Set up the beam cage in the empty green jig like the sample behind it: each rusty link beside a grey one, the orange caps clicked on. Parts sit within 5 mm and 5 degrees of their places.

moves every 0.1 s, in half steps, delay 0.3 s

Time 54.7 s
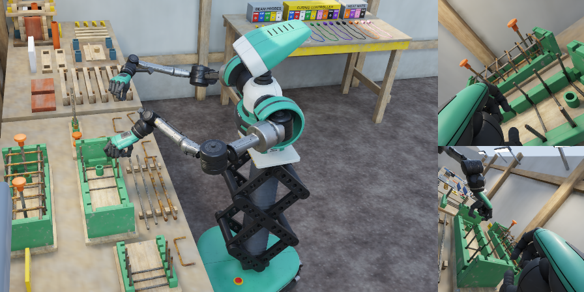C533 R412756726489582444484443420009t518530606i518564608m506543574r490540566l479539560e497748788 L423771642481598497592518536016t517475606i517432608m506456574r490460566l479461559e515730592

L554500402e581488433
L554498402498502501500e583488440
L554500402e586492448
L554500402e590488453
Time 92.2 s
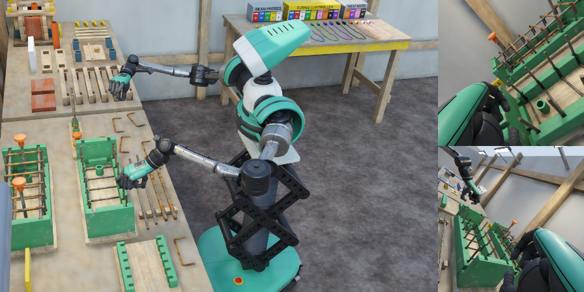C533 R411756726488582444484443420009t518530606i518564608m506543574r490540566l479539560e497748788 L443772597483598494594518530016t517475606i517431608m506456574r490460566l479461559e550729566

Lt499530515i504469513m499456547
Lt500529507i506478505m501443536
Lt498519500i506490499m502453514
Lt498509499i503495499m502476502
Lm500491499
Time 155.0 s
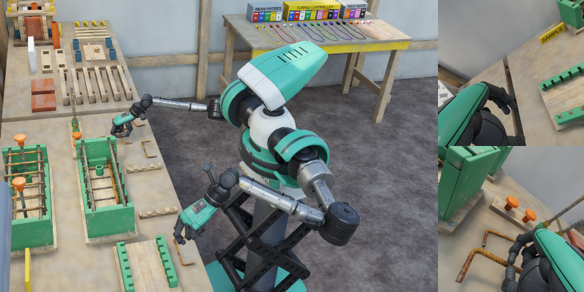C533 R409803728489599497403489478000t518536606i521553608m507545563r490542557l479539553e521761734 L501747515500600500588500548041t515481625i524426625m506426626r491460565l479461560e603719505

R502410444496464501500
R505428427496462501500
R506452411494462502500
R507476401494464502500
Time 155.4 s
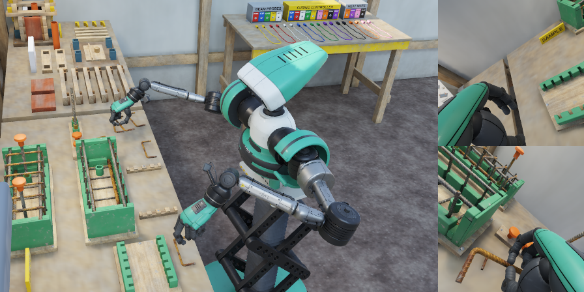C533 R410782719489599492412487455000t518536606i521553608m507545563r490542557l479539553e517755737 L501747515500600500588500548041t515481625i524426625m506426626r491460565l479461560e603719505

R507494394496466501500
R507500390496466501500e473492490
R507504390496466501500
R507504390496466501500
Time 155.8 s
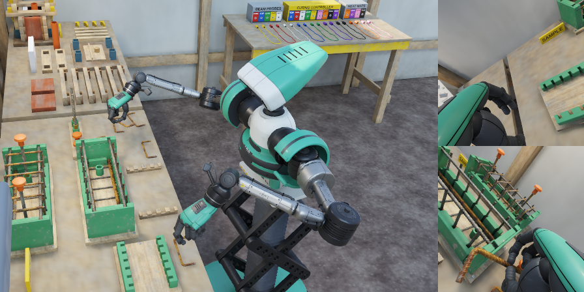C533 R412771702491599487427484433000t518536606i521553608m507545563r490542557l479539553e511751736 L501747515500600500588500548041t515481625i524426625m506426626r491460565l479461560e603719505

R507504390494468502500
R509504389494468502500
R509506387494468502500
R507504388497466503500
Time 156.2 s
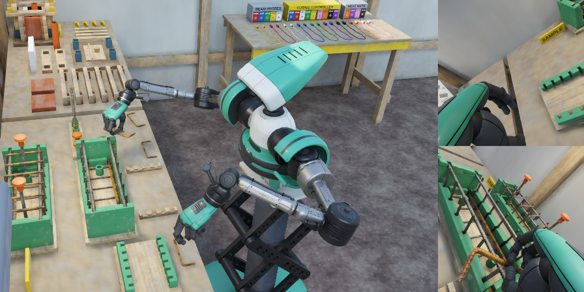C533 R414771679494598484446483418000t518536606i521553608m507545563r490542557l479539553e504749733 L501747515500600500588500548041t515481625i524426625m506426626r491460565l479461560e603719505

R507504388497466503500
R507504390496468501500
R508504392496468501500
R508502392496466501500
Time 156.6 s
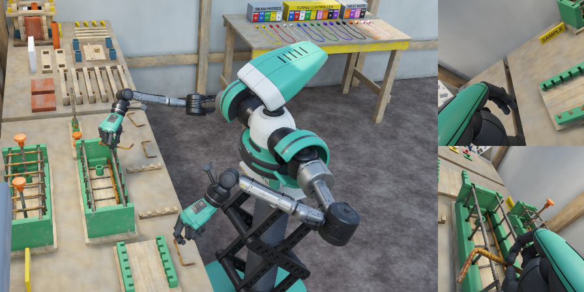C533 R416772655497598480467480408000t518536606i521553608m507545563r490542557l479539553e495754722 L501747515500600500588500548041t515481625i524426625m506426626r491460565l479461560e603719505

R507502390496466501500
R509504389495468504500
R510504391495468504500
R509504396496468501500
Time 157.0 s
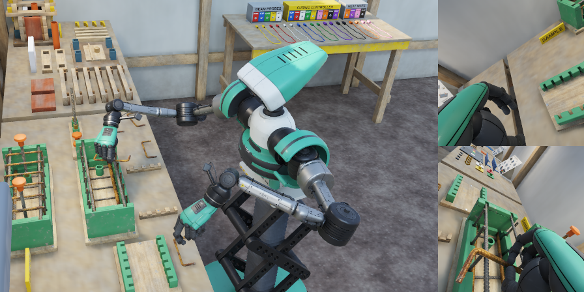C533 R418773632501597478491478403000t518536606i521553608m507545563r490542557l479539553e485757706 L501747515500600500588500548041t515481625i524426625m506426626r491460565l479461560e603719505

R507502403498470501500
R506502416499476503500
R506500435497482503500
R504500456498488501500
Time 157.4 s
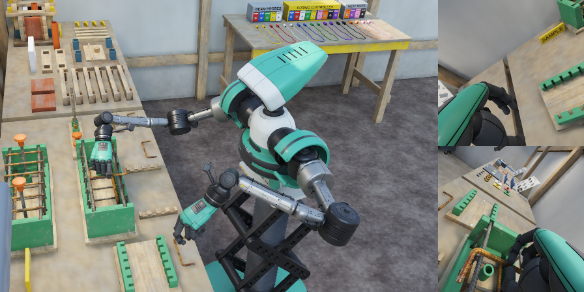C533 R420774609506597476515475404000t518536606i521553608m507545563r490542557l479539553e478755686 L501747515500600500588500548041t515481625i524426625m506426626r491460565l479461560e603719505

R502500474498492501500
R500500487
hold
R500498500
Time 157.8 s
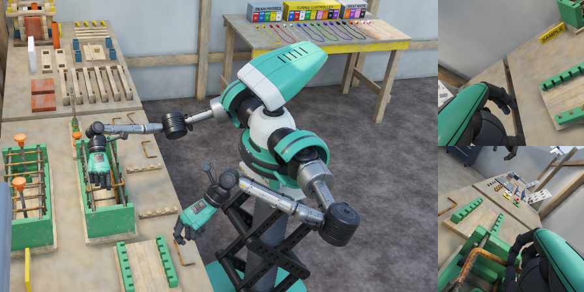C533 R422775595509597476529474408000t518536606i521553608m507545563r490542557l479539553e475750672 L501747515500600500588500548041t515481625i524426625m506426626r491460565l479461560e603719505

hold
hold
R505512503502506499500
R507528502501512497500
R507534502501512497500
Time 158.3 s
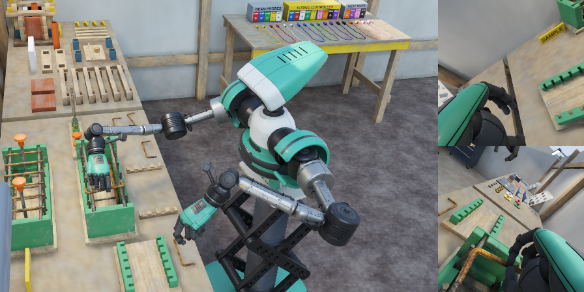C533 R422775593509596475531474409000t518536606i521553608m507545563r490542557l479539553e475749670 L501747515500600500588500548041t515481625i524426625m506426626r491460565l479461560e603719505

R503528503499508498500
R503522501500504500500
R503518501
R500510500
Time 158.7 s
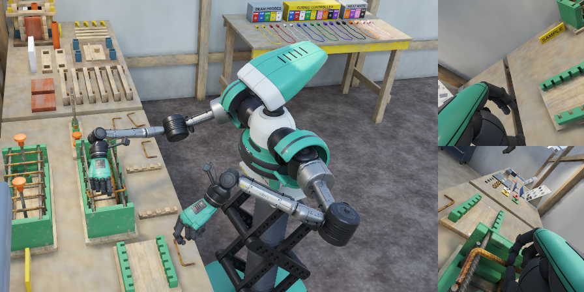C533 R423780593508597475524474406000t518536606i521553608m507545563r490542557l479539553e477753673 L501747515500600500588500548041t515481625i524426625m506426626r491460565l479461560e603719505

hold
hold
hold
Rt501503498i500497498l500499501
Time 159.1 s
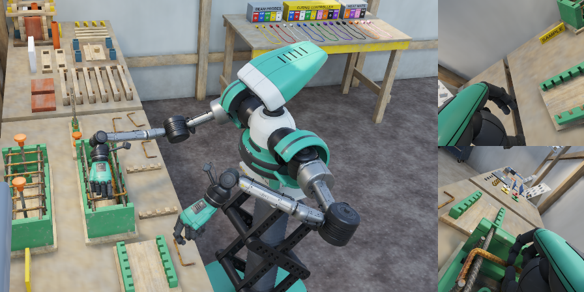C533 R423784593508597475523474406000t518536606i521553608m507545563r490542557l479539553e478755673 L501747515500600500588500548041t515481625i524426625m506426626r491460565l479461560e603719505

Rt501500500i500499500l500500501
Rt500499500i500501500l500501500
Rt500498500i500502500l500501500
Rt500498500i500503500
Rt500497500i500503500
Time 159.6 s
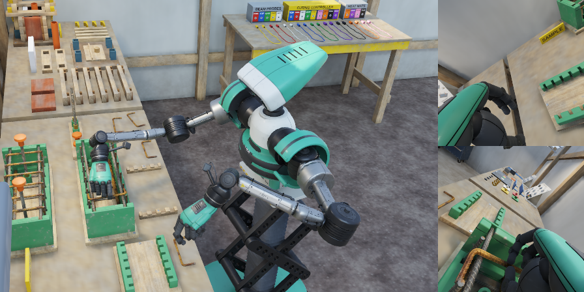C533 R423783593508597475523474406000t518535606i521553608m507545563r490542557l479539554e478755673 L501747515500600500588500548041t515481625i524426625m506426626r491460565l479461560e603719505

Rt500497500i501504500
Rt500499500i499505500m500499504r500499504l501500502
Rt499501500i498504500m500498507
Ri497502500m500498508
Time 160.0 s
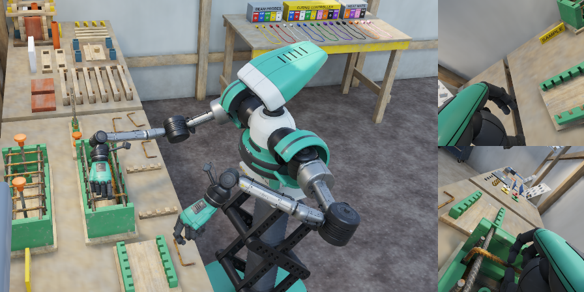C533 R423784593508597475523474406003t518532606i521556608m507545563r490542557l478540553e478755673 L501747515500600500588500548041t515481625i524426625m506426626r491460565l479461560e603719505

Rt500501500m500500506r500498504l500500502
Ri498500500
Rm500501502r500499503l500500502
Rr500500502
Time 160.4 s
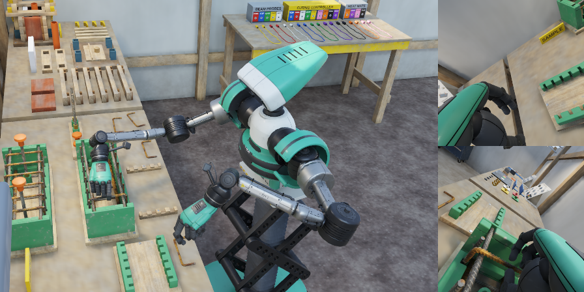C533 R423784593508597475523474406004t517532606i520561608m507543570r490541561l479540555e478755673 L501747515500600500588500548041t515481625i524426625m506426626r491460565l479461560e603719505

R502500499504500501500l501500502
R501500497511500503500r500501501
R502498493519500506500r500501501
R502500493526500508500
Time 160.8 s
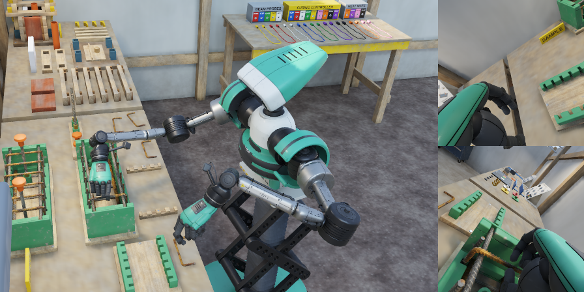C533 R423783593508597475523474406005t518533606i518561608m507544573r490539564l478539558e478755673 L501747515500600500588500548041t515481625i524426625m506426626r491460565l479461560e603719505

R504500492526500508500
R503500495522500508500
R502500493515500506500
R504500492509500503500
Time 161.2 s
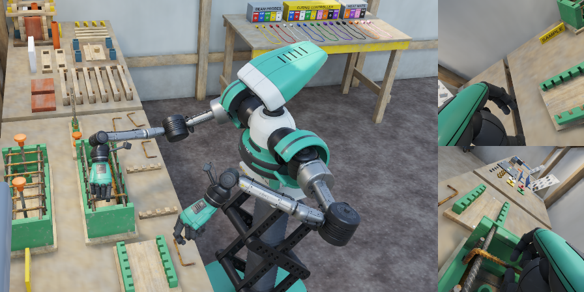C533 R423784593504599490524490403005t518533606i518561608m507544574r490540566l479539559e476751671 L501747515500600500588500548041t515481625i524426625m506426626r491460565l479461560e603719505

R504500492
hold
R499498504
R496498512
